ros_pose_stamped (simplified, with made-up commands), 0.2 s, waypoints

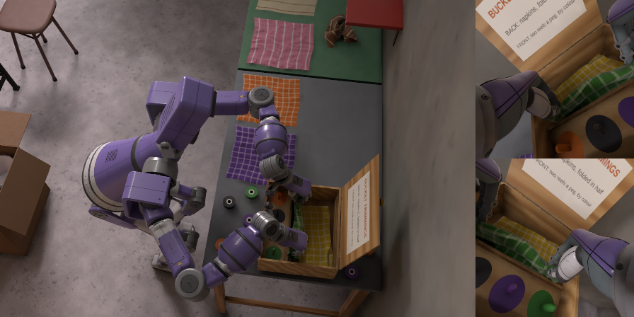R 576 -232 889, 1 0 -100, 100 0 1, 0, tips 15 32 124, 21 45 124, 4 45 124, -12 47 122. L 575 -56 890, 0 0 -100, -100 0 0, 0, tips 15 -41 123, 20 -53 125, 4 -53 124, -12 -49 121. Base. Camera 481 -859 2583, -7 49 -87, 99 14 -1
right_pose: {position: {x: 0.5764, y: -0.2315, z: 0.8894}, orientation: {x: 0.708, y: 0.707, z: 0.003, w: 0.003}}
right_gripper: {position: 0.0000}
right_thumb: {thumb_x: 0.0151, thumb_y: 0.0322, thumb_z: 0.1238}
right_index: {index_x: 0.0213, index_y: 0.0455, index_z: 0.1240}
right_middle: {middle_x: 0.0039, middle_y: 0.0449, middle_z: 0.1245}
right_ring: {ring_x: -0.0122, ring_y: 0.0472, ring_z: 0.1220}
left_pose: {position: {x: 0.5749, y: -0.0563, z: 0.8897}, orientation: {x: 0.707, y: -0.707, z: 0.001, w: 0.001}}
left_gripper: {position: 0.0000}
left_thumb: {thumb_x: 0.0147, thumb_y: -0.0413, thumb_z: 0.1231}
left_index: {index_x: 0.0204, index_y: -0.0535, index_z: 0.1254}
left_middle: {middle_x: 0.0042, middle_y: -0.0534, middle_z: 0.1239}
left_ring: {ring_x: -0.0124, ring_y: -0.0487, ring_z: 0.1213}
base: {forward: 0.0000, left: 0.0000, turn_left: 0.000}

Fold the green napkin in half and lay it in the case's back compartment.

right_pose: {position: {x: 0.5891, y: -0.2319, z: 0.8850}, orientation: {x: 0.708, y: 0.706, z: 0.010, w: 0.013}}
right_thumb: {thumb_x: 0.0159, thumb_y: 0.0393, thumb_z: 0.1217}
right_index: {index_x: 0.0202, index_y: 0.0418, index_z: 0.1222}
right_middle: {middle_x: 0.0041, middle_y: 0.0443, middle_z: 0.1237}
right_ring: {ring_x: -0.0122, ring_y: 0.0471, ring_z: 0.1220}
left_pose: {position: {x: 0.5882, y: -0.0560, z: 0.8847}, orientation: {x: 0.707, y: -0.707, z: 0.010, w: -0.012}}
left_thumb: {thumb_x: 0.0161, thumb_y: -0.0495, thumb_z: 0.1203}
left_index: {index_x: 0.0201, index_y: -0.0459, index_z: 0.1226}
left_middle: {middle_x: 0.0042, middle_y: -0.0527, middle_z: 0.1231}
left_ring: {ring_x: -0.0124, ring_y: -0.0493, ring_z: 0.1213}
base: {forward: 0.0000, left: 0.0002, turn_left: 0.000}
